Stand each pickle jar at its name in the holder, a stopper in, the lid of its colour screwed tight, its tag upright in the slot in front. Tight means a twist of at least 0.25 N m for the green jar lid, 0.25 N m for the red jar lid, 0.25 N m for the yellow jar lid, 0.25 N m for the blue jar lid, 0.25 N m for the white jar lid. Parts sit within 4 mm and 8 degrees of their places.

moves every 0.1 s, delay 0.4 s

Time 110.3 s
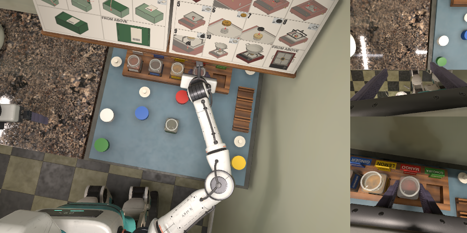C581 R528770337509584553598500482056e536703229 L376721280500600500600500498128e319686243

R500501499500500500512
hold
hold
hold
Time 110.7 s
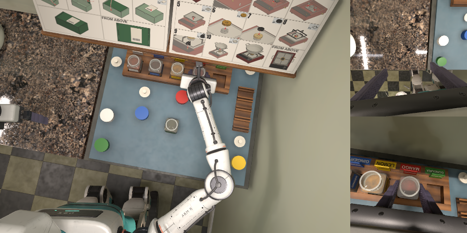C581 R527770337510584553598500482056e536703228 L376721280500600500600500498128e319686243

hold
hold
hold
R499497499
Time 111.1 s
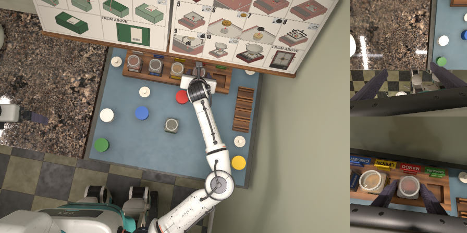C581 R527770337510584553598500482068e536703228 L376721280500600500600500498128e319686243

R499494497
R499488493
R498483489e505490490
R497477486
R497475484
R497474484500501500500
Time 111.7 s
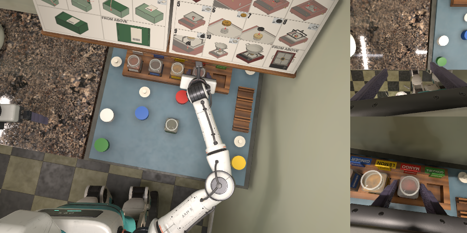C581 R527768336510584553598500482068e537702227 L376721280500600500600500498128e319686243

R496475483499504500500
R487479480499514500500
R479483476500525500500
R474488473500530500500e485478510
